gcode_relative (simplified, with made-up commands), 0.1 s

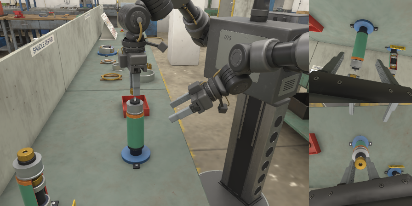R 592 -15 1073, 0 0 -100, 27 96 1, 29. L 497 66 1009, 64 -52 -57, 63 78 0, 84. Base. Camera 909 569 1353, -50 -75 -44, -84 55 2

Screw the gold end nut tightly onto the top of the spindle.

T1 G91 G1 X0.1 Y0.0 Z-1.6 A0.0 B0.0 C0.0 S0.0
